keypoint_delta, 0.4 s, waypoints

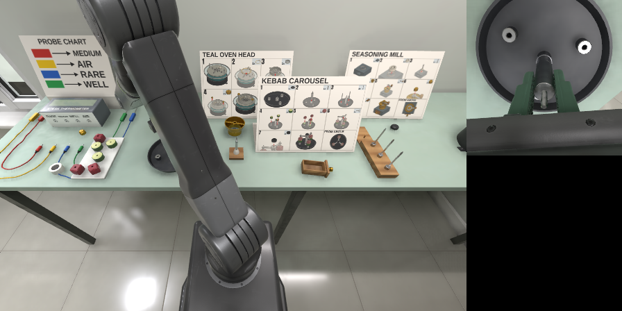R -252 561 546, 0 100 0, 67 0 -74, 22. Base. Head 0 50. Camera 1506, 0 77 64, 100 0 0

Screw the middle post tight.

R500501500491500511509499488 B500500500
